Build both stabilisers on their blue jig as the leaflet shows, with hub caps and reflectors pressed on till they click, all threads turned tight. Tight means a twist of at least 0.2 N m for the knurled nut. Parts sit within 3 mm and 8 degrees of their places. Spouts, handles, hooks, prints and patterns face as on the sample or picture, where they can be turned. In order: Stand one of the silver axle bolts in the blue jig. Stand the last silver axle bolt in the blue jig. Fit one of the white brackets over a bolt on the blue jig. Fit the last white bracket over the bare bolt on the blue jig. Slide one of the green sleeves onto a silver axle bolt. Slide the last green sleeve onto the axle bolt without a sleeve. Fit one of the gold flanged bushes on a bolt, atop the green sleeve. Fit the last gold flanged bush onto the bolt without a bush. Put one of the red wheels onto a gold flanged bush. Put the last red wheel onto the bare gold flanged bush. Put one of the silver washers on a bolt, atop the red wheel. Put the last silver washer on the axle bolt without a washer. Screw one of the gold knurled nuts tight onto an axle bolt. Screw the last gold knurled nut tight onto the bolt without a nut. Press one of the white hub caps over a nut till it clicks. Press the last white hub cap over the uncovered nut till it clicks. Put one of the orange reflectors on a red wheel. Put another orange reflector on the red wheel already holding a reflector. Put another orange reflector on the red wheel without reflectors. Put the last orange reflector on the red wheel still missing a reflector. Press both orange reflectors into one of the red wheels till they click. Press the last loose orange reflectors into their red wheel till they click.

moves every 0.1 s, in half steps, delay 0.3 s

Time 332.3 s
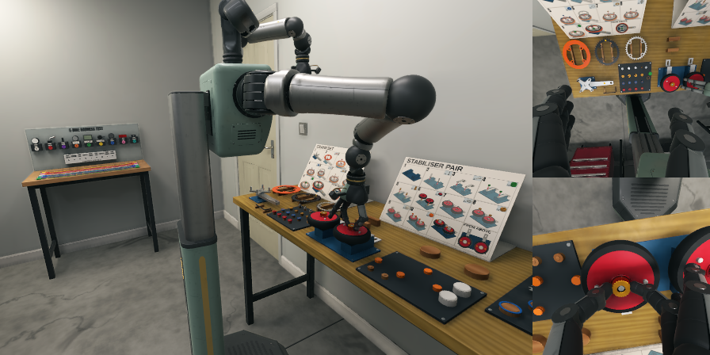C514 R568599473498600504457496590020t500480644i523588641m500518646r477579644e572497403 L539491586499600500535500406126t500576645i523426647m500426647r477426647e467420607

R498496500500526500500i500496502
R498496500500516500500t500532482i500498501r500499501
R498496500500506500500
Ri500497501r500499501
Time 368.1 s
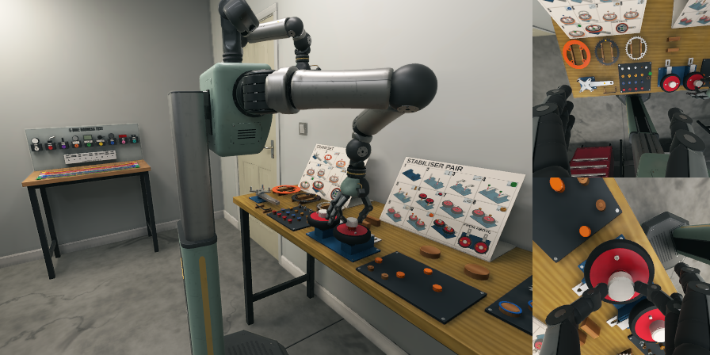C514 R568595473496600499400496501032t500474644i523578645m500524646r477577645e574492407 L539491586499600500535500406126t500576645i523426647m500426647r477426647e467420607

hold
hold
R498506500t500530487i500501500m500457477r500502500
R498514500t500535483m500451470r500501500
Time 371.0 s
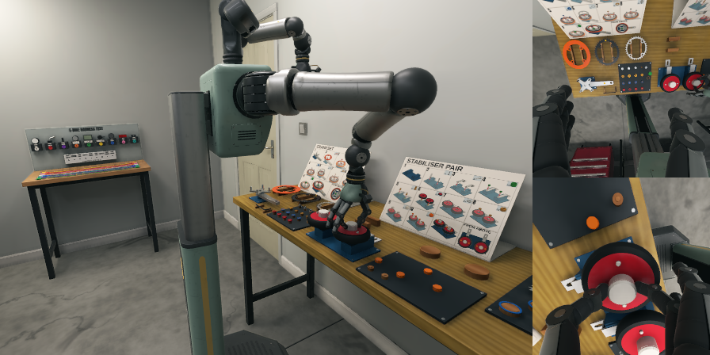C514 R568599472497600498404497473031t500476643i523575646m500524645r477575646e575493409 L539490586499600500535500406126t500576645i523426647m500426647r477426647e467420607

Rt500500499m500501500
hold
Rt500499500i500500501
Rm500500499
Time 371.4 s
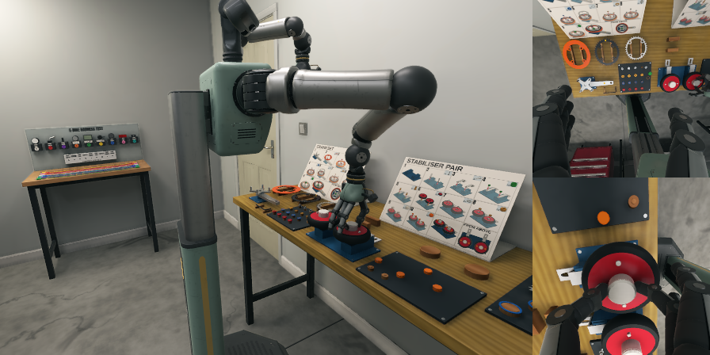C514 R568599472497600498411496455032t500475644i523575646m500525646r477575646e575492409 L539490586499600500535500406126t500576645i523426647m500426647r477426647e467420607

Rt500497500m500502500
Rt500494500i500509496m500505500r500509495
Rt500493501i500513493m500506501r500518490
Ri500520488m500504501r500517490
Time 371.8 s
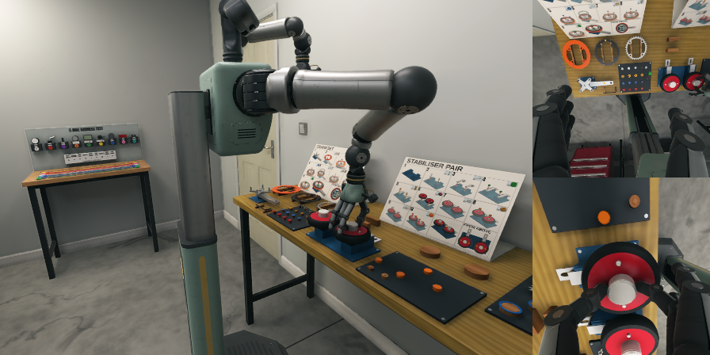C514 R568599472497600498411496455036t500473644i523575647m500527646r477574647e575492409 L539491586499600500535500406126t500576645i523426647m500426647r477426647e467420607

Ri500516489r500516490
Rt500498501i500512491r500513491
Rt500498501i500510492r500510492
Rr500506495
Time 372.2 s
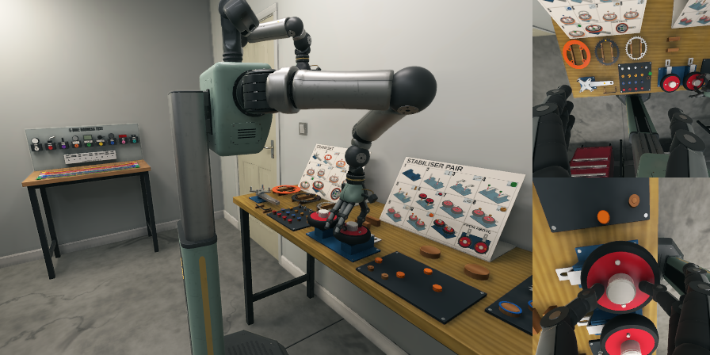C514 R568599473497600498411496455047t500467644i523590639m500532646r477590639e575492410 L539490586499600500535500406126t500576645i523426647m500426647r477426647e467420607

hold
R498498500
R498486500502500498500r500501499
R498472498501500496500
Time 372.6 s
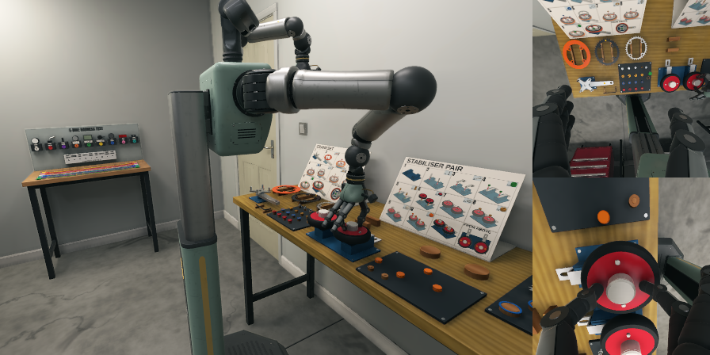C514 R568599472497600498411496455048t500466645i523601630m500532647r477601630e575492409 L539490586499600500535500406126t500576645i523426647m500426647r477426647e467420607

R498466498501500496500
R496468499t500501500
R496480499502500498500
R498490500
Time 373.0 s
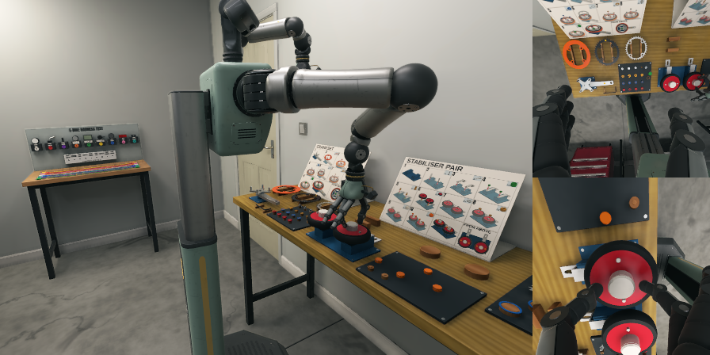C514 R568595473499600499411499455049t500465645i523602630m500532647r477602629e575491408 L539491586499600500535500406126t500576645i523426647m500426647r477426647e467420607

hold
hold
hold
hold
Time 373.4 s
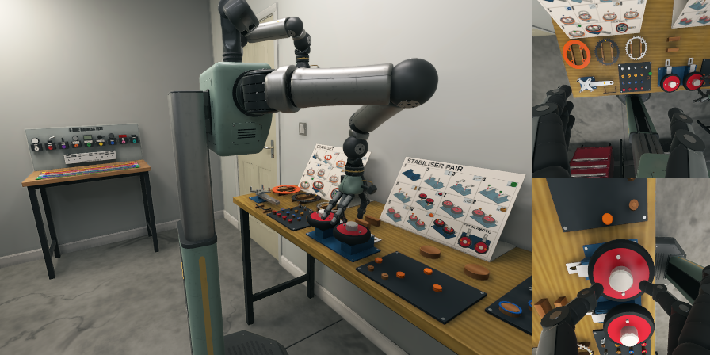C514 R568592472500600500411500455049t500466645i523602630m500532647r477602629e574489406 L539490586500600500535500406126t500576645i523426647m500426647r477426647e467420607

hold
Rt500494502m500506502
Rt500480504m500519504
Rt500467502m500533502
Rt500467499m500535498
Rt500473496m500525496
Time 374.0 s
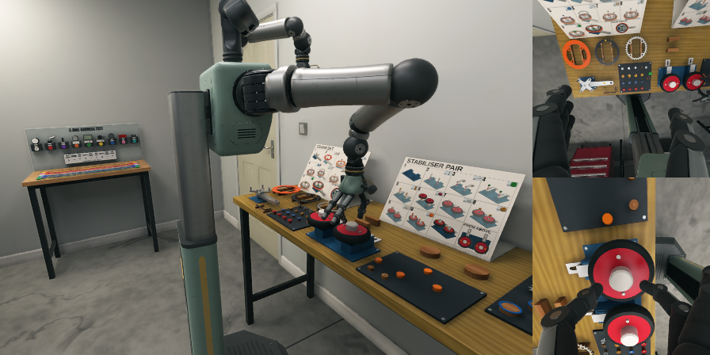C514 R568592472500600500411500455050t500465646i523602630m500533647r477602629e574489407 L539491586499600500535500406126t500576645i523426647m500426647r477426647e467420607

hold
hold
hold
R501492494t500500499m500499500
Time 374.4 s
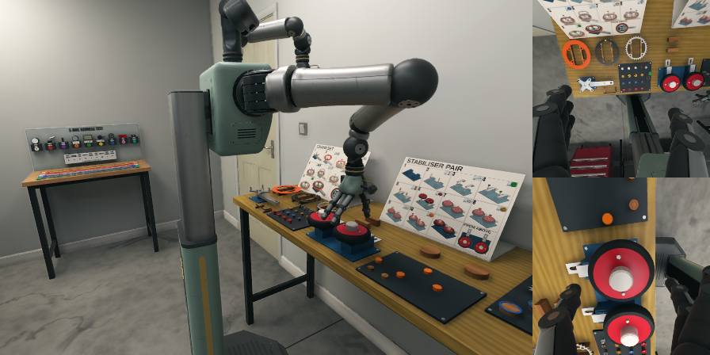C514 R568592472500600500411500455124t500430647i523602630m500571648r477602629e574489407 L539491586499600500535500406126t500576645i523426647m500426647r477426647e467420607

R508486487t500504500m500495500
R515494478t500507500m500492500
R518506471t500510500m500490500
R522512467t500510499m500489499
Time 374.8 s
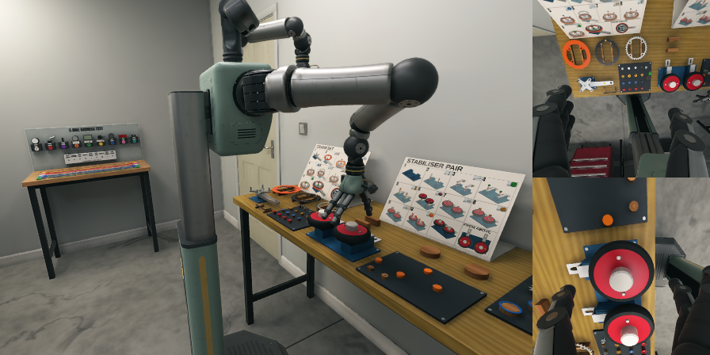C514 R569591472500600500411500455126t500426645i523602630m500573647r477602629e574489406 L539491586499600500535500406126t500576645i523426647m500426647r477426647e467420607

R523512466500498500500t500509499m500489499
R522512467t500507499m500489499
R520512467t500506500m500490500e485500482
R520512469t500506500m500489501
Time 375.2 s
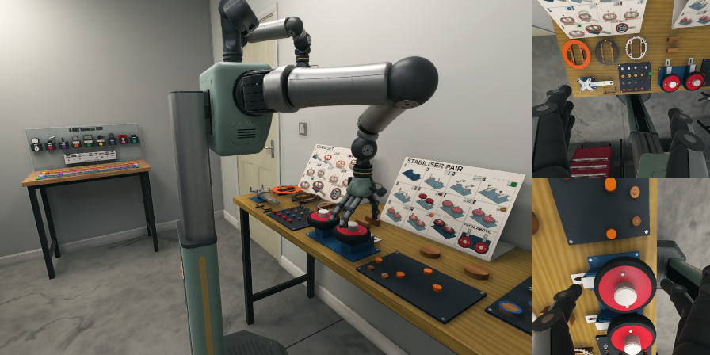C514 R573592465500600500411500454105t500437645i523602630m500560647r477602629e570489400 L539490586499600500535500406126t500576645i523426647m500426647r477426647e467420607

R522510469t500507500m500489497
R522510469t500508500m500488492
R522512467500498500500t500509500m500488487
R522512467t500509498m500489487
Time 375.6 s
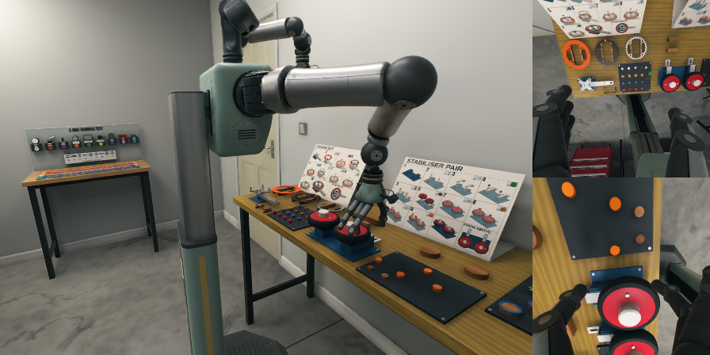C514 R578595459500600499411500454089t500443645i523602630m500549646r477602629e567489395 L539491586499600500535500406126t500576645i523426647m500426647r477426647e467420607

R522512469t500509495m500490491
R520512469t500509492m500490496
R520512467t500509490m500498499
R522512467t500510488m500497500
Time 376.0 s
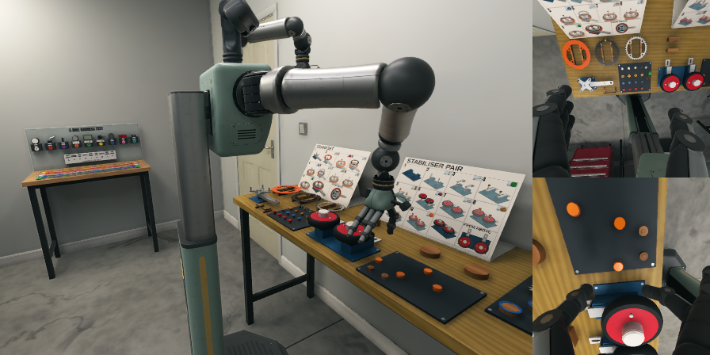C514 R584598450499600499412499453061t500453645i523602630m500532633r477602629e563490390 L539490586499600500535500406126t500576645i523426647m500426647r477426647e467420607

R522510469t500510491m500497500
R520510469500498500500t500509494
R522512469t500507498m500498500
R522512469t500496503m500496498
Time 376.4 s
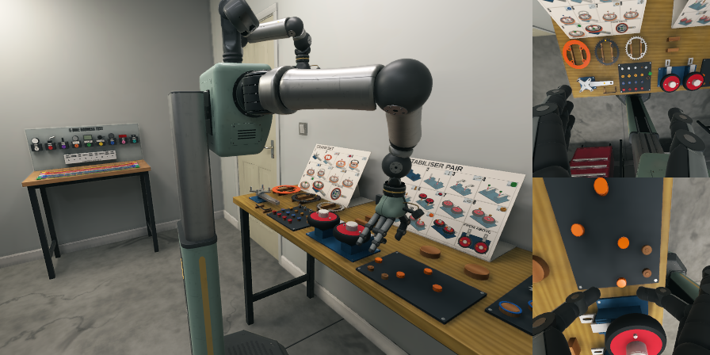C514 R589601443499600499412499453043t500465633i523602630m500526631r477602629e560492387 L539490586499600500535500406126t500576645i523426647m500426647r477426647e467420607

R522512467t500504501m500500499
R520512467498498498500t500503500m500501500e502498502
R520512469m500501501
R522510471m500501501
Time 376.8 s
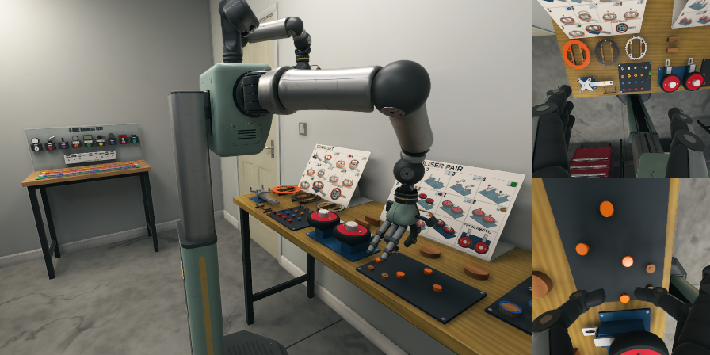C514 R594604436499600499412499452034t500470630i523602630m500522630r477602629e558492385 L539490586499600500535500406126t500576645i523426647m500426647r477426647e467420607

R522510469500500500500
R522510467
R522512467
R522512469
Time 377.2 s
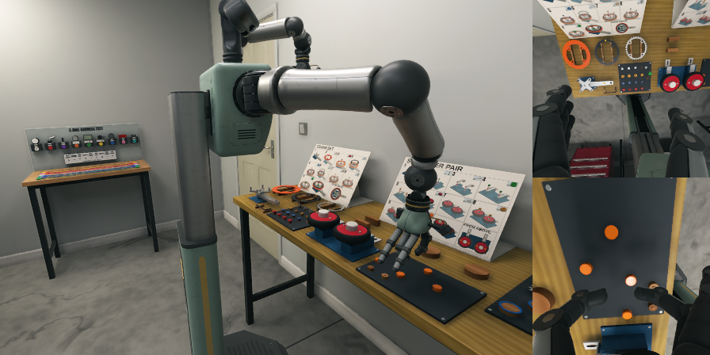C514 R599607428500600498413499451032t500474629i523602630m500524631r477602629e558492384 L539491586499600500535500406126t500576645i523426647m500426647r477426647e467420607

R522510469500498500500
R522510469
R518512471
R515514476
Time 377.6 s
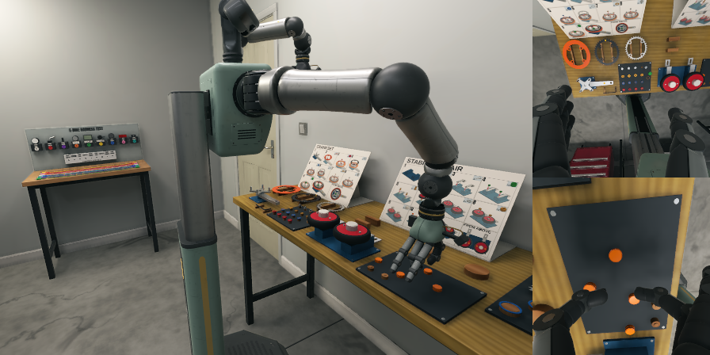C514 R603610422499600499413498451032t500474629i523602630m500524631r477602629e558493384 L539490586499600500535500406126t500576645i523426647m500426647r477426647e467420607

R510516484
R503512492
hold
R498498500
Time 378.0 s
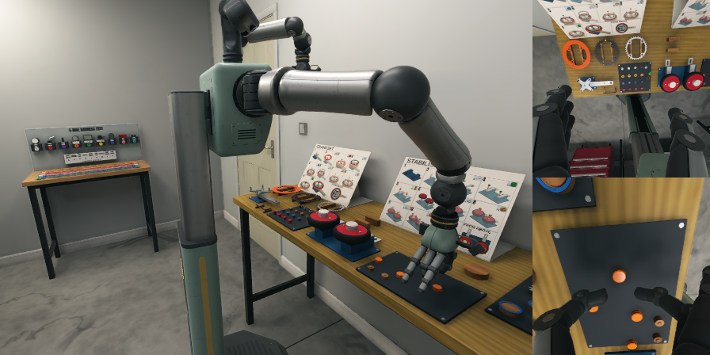C514 R608613415499600499413498450032t500474629i523602630m500524631r477602629e558495385 L539490586499600500535500406126t500576645i523426647m500426647r477426647e467420607

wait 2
R498498500
R498500500
R498508500
R498516502
